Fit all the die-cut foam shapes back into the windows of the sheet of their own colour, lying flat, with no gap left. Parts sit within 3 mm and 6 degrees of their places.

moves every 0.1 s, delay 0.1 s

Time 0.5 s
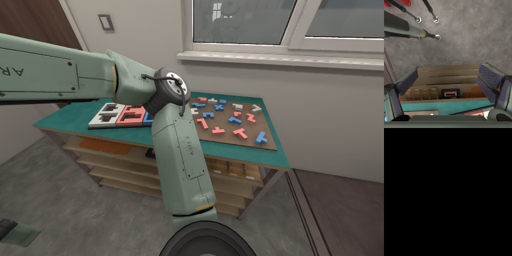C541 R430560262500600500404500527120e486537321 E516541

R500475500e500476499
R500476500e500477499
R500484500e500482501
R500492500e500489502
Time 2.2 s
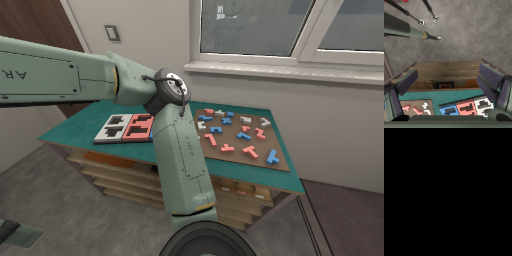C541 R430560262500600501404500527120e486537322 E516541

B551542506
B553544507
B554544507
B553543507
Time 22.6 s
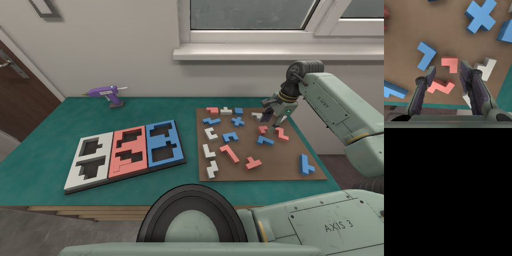C550 R591611347500600499494501600053e590560258 E500550

R499514503501501500500
R499518503501501500500
R499516502
R499513500
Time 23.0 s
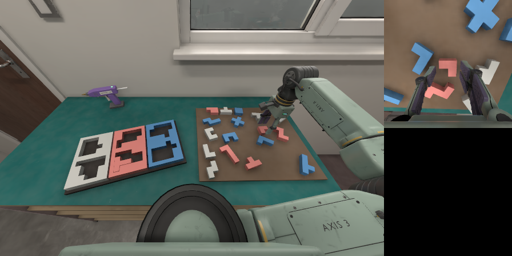C550 R590617349500600501494499600053e591563258 E500550

R500509500
R500504500
hold
hold
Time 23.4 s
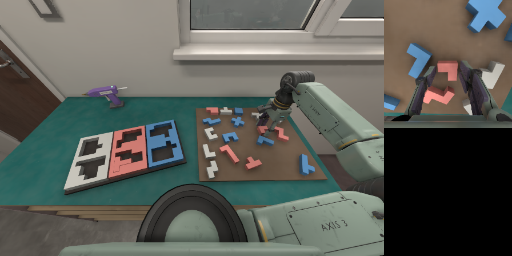C550 R590619349500600501494499600053e591565258 E500550

R500500500500500500477
hold
hold
hold
hold
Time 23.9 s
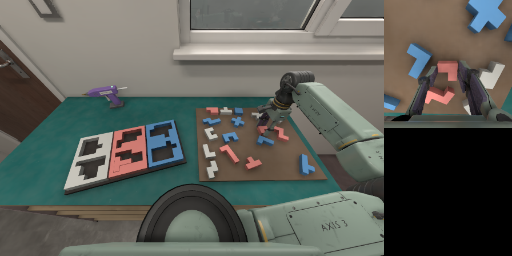C550 R590620348500600501494499600042e591565258 E500550

hold
hold
hold
hold
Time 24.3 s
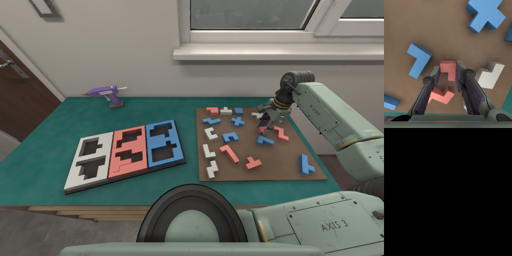C550 R590619349500600501494499600031e591565258 E500550

hold
R500493500
R500484500
R497477500
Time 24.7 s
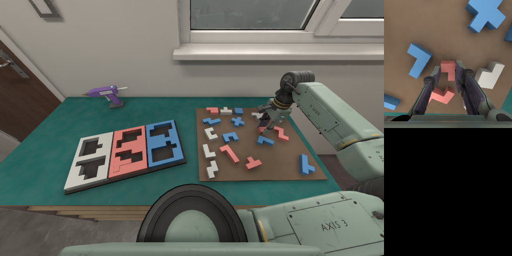C550 R590618348500600501494499600031e591563258 E500550

R491477499
R481480499500499500500
R470483498
R458487497500498501500
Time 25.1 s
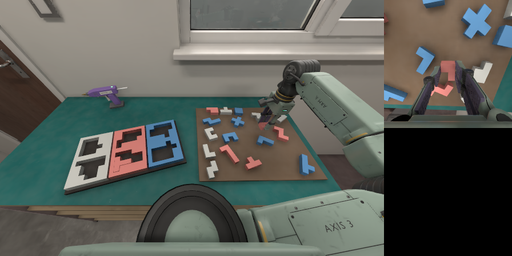C550 R585609348500600501494499600031e590558258 E500550

R448491496500498501500
R442495496500497500500
R438498496500497500500
R438500495499498501500
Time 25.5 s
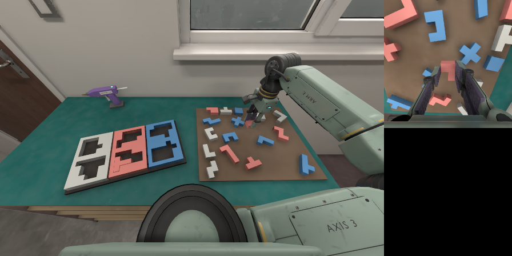C550 R564606347501600501490499600031e589555260 E500550

R437500495499498501500
R437500496500497501500
R438499496500497501500
R437500495
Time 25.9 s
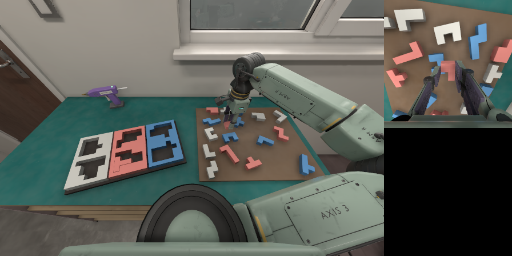C550 R538606345501600501487499599031e586552270 E500550

R437500496500498501500
R436500496500497501500
R437499495499497501500
R438500495500497501500
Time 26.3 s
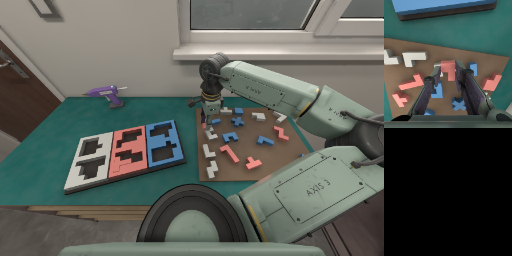C550 R516606343500600501484499599031e581549281 E500550

R438500496500498501500
R437500496500498501500e469504548
R438499496500497500500e465507549
R439500496
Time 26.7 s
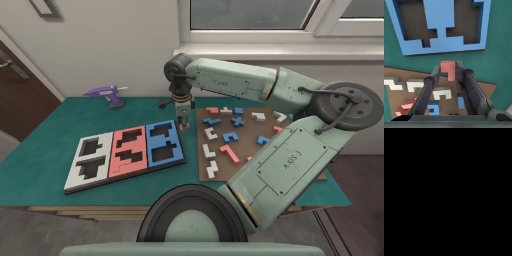C550 R487605341500600501480499598031e566547304 E500550

R439500495500498501500
R438501495500497501500e453500538
R438503496500497501500e450513540
R442506496e451514535
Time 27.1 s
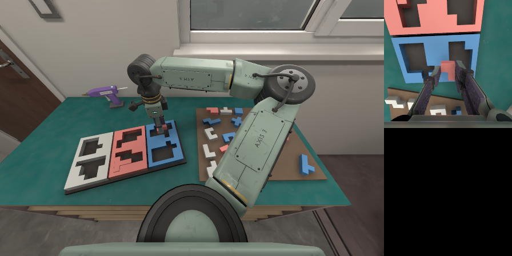C550 R465606340500600501477499597031e552546316 E500550

R449507496500498501500
R459507497
R469508498501498500500
R480507499
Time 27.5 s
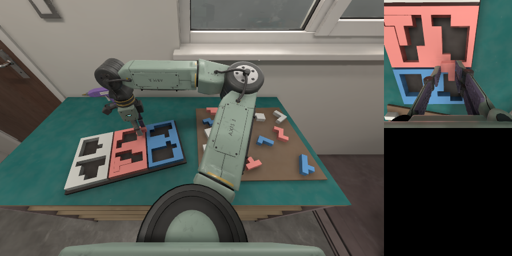C550 R442609338500600500474500597031e530550329 E500550

R488506499
R494503500500500501500
hold
hold
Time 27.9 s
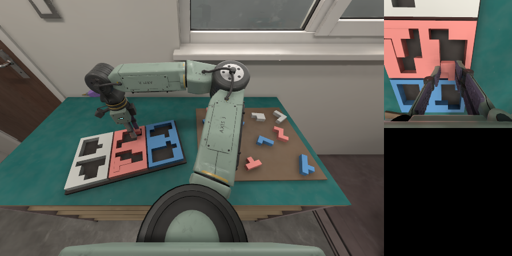C550 R437611338500600501473499596031e527550330 E500550

hold
R500504501
R499509501
R499511501
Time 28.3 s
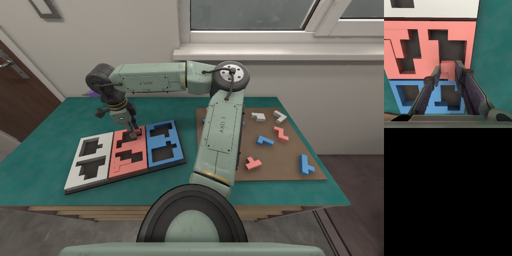C550 R437612338500600501473499596031e527551330 E500550

R500510500
R501509499
R502508499
hold
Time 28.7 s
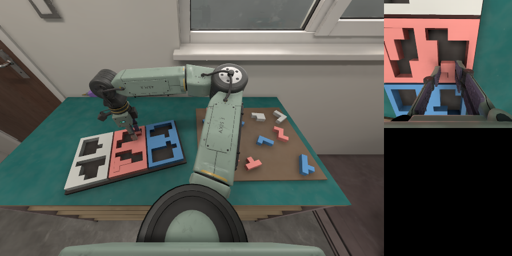C550 R437616338500600501473499596031e527553331 E500550

hold
hold
R501501500500500500520
hold
hold
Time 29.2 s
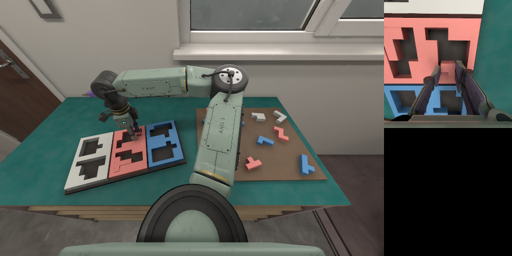C550 R437616338500600501473499596031e528553331 E500550

hold
hold
hold
hold
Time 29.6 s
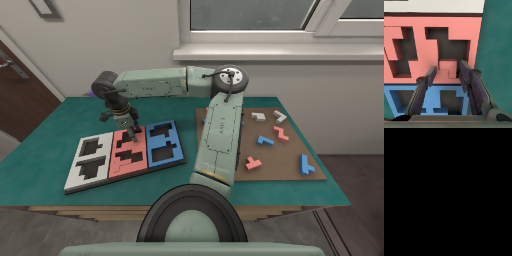C550 R437617338500600501473499596051e528553331 E500550

hold
R503493502
R507487503500501500500
R516483507500502500500
R526483510500503500500
R539484517499504500500
